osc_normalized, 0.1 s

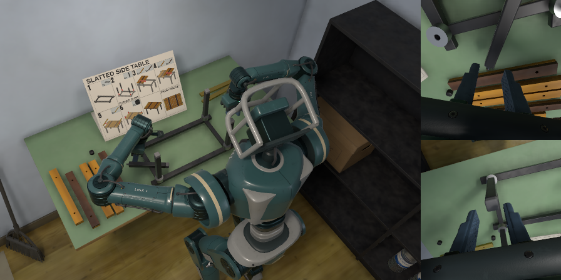R 342 -120 267, 0 0 -100, 2 100 0, 36. L 464 267 119, 10 17 -98, -87 49 -1, 33. Base. Camera -361 558 1416, 45 -37 -81, -55 -83 7

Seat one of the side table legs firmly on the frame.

[0.000, 0.000, 0.000, 0.000, 0.000, 0.000, 0.34, 0.001, 0.003, -0.018, -0.001, 0.005, -0.020, 0.40, 0.000, 0.000, 0.000]
